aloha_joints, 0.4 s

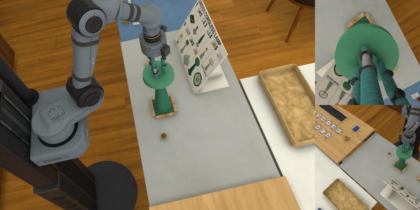R joints -26 0 14 115 -16 60 92, 480 199 298, 0 0 -100, -99 -12 0, 36. Torso joints 863. Camera 420 -563 1244, 2 53 -85, 98 -19 -10
[-0.446, 0.006, 0.241, 2.001, -0.280, 1.051, 1.604, 0.28, 0.863]

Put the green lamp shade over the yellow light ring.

[-0.447, 0.007, 0.244, 2.010, -0.275, 1.035, 1.607, 0.21, 0.864]
